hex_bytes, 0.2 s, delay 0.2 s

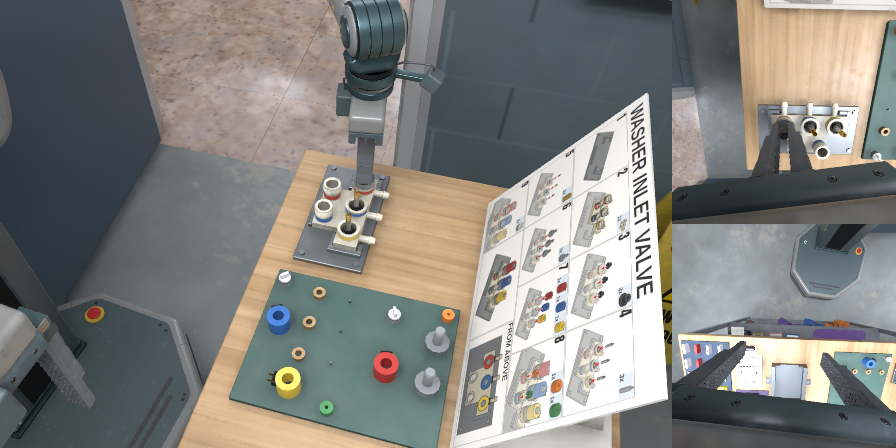R -256 538 173, 0 100 0, 36 0 93, 128. L 47 713 685, 0 100 0, -10 0 -100, 13. Camera 776, 0 78 63, 100 0 0

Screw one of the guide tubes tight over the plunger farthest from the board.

800800800800800800000800800800806803CEBFFF
